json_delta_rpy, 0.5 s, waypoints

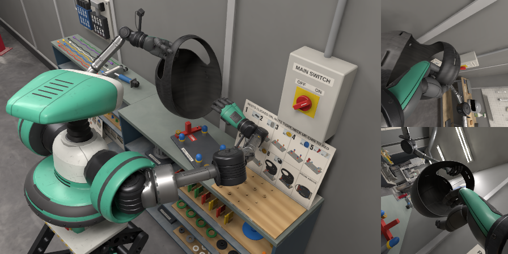R 639 -69 264, 39 82 -41, -30 54 79, 50, tips 15 14 125, 21 79 125, 4 79 126, -12 80 122, -28 82 109. L 555 106 516, -28 -96 2, -88 27 40, 5, tips 15 -39 124, 24 -60 126, 4 -58 124, -12 -55 120, -27 -60 109. Base. Camera -293 -746 1095, 58 52 -62, 67 -75 0

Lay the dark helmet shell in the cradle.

{"right": {"position": {"x": 29.3, "y": 56.9, "z": -26.1}, "rotation": {"roll": 0.1, "pitch": -0.5, "yaw": -0.1}, "thumb": {"thumb_x": 0.1, "thumb_y": 0.0, "thumb_z": 0.0}, "index": {"index_x": 0.0, "index_y": -0.7, "index_z": 0.0}, "middle": {"middle_x": 0.5, "middle_y": -0.5, "middle_z": -0.5}, "ring": {"ring_x": 0.0, "ring_y": 0.8, "ring_z": 0.0}, "little": {"little_x": 0.1, "little_y": -0.4, "little_z": -0.1}}, "left": {"position": {"x": -1.9, "y": -0.3, "z": 2.0}, "rotation": {"roll": 0.3, "pitch": -1.2, "yaw": 0.0}, "grip": 0.00, "thumb": {"thumb_x": -1.7, "thumb_y": -34.9, "thumb_z": -19.0}, "index": {"index_x": -5.0, "index_y": 24.4, "index_z": -10.7}, "middle": {"middle_x": -0.3, "middle_y": 5.6, "middle_z": -2.3}, "ring": {"ring_x": 0.7, "ring_y": 3.7, "ring_z": -1.8}, "little": {"little_x": -0.1, "little_y": 0.0, "little_z": 0.0}}, "base": {"forward": 0.0, "left": -0.1, "turn_left": 0.0}}
